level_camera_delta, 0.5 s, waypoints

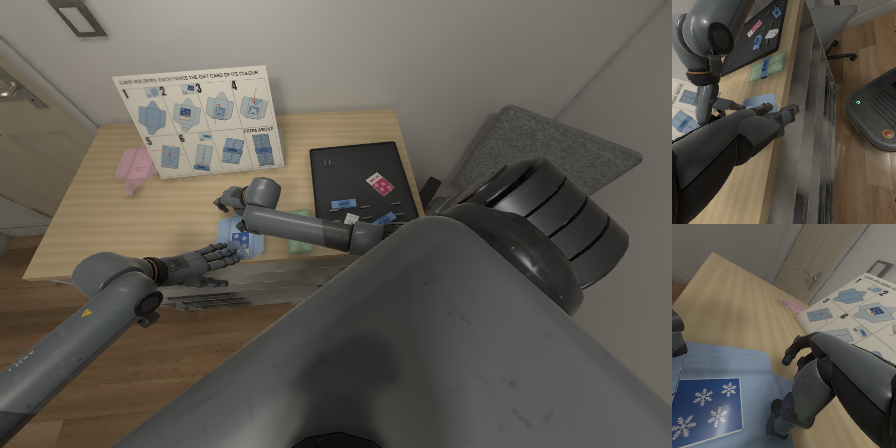R -311 659 370, -19 98 1, -85 -18 49, 33, tips 17 12 111, 27 81 113, 6 44 75, -13 40 66. L -351 618 144, -24 96 -12, -66 -25 -71, 47, tips 71 -87 87, 34 -146 93, 6 -156 98, -22 -147 93. Base. Camera 1528, 0 89 45, 100 0 0

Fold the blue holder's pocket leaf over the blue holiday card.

R500503500501499500501t499499501i500500500m500500499r500500500 L486535508499501501501i500501501m500499498r500500500 B500500500
